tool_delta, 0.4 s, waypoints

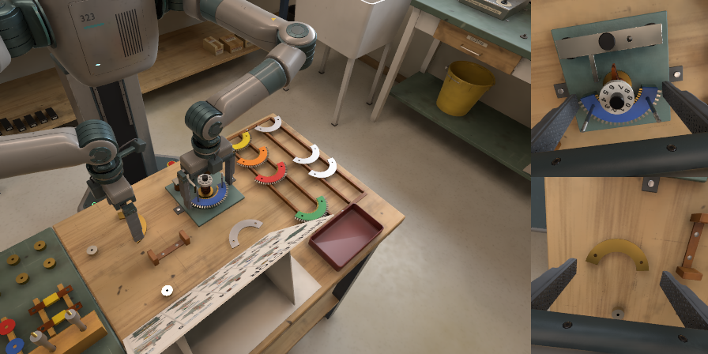R -287 767 502, 0 100 0, 65 0 -76, 128. L -90 791 616, 0 100 0, 75 0 66, 128. Base. Camera 821, 7 76 65, 100 -9 0

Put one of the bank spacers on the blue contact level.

R500500500500500500500 L500501473500499500500 B500500500
